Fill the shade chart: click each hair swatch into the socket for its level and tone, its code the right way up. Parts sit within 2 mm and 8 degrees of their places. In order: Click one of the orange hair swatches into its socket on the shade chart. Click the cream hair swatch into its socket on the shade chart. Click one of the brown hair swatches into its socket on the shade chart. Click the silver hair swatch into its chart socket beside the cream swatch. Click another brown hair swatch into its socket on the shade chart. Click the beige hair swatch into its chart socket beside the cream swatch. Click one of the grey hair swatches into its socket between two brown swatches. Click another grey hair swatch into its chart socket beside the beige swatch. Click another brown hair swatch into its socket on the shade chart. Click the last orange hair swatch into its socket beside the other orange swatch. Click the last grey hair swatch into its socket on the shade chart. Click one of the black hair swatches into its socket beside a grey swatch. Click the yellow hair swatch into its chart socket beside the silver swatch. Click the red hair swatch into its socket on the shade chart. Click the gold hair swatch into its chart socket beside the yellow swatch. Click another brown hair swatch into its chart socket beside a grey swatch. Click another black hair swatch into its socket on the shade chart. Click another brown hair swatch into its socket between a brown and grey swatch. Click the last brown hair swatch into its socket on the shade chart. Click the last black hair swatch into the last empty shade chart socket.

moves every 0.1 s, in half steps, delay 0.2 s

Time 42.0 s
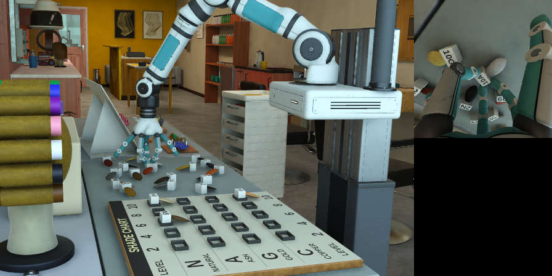C511 R452601689500600500524500403028t500479646i606465635m513519645r487519646l394465635e512458667

R513448470t500520488i494502504m490484490r510485490
R519450446i494502504
R528462418i493502504
R534476397
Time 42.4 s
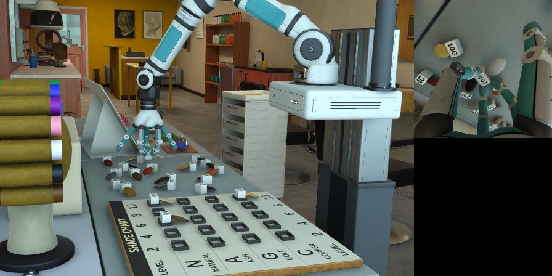C511 R453592685499600500524500403028t500479645i599468640m513519645r487518646l400467640e516450663

R538488385498498499500
R539494381i496502502
R542498381500498500500t500521487m489483489r511483489
R542500381t500521488i496501502m490484490r511484490
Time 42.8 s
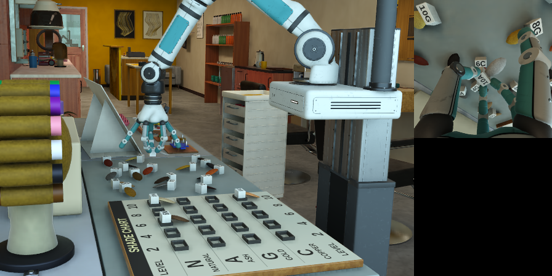C511 R461587659500600500525500403028t500479645i592470644m513518645r487518645l400467640e520442650

R539498381t500520488r510485490
R539498381498498499500t500523486m488482489r512482489
R539498381t500526483m487480486r513480486
R540500382t500528481m486478484r515478484
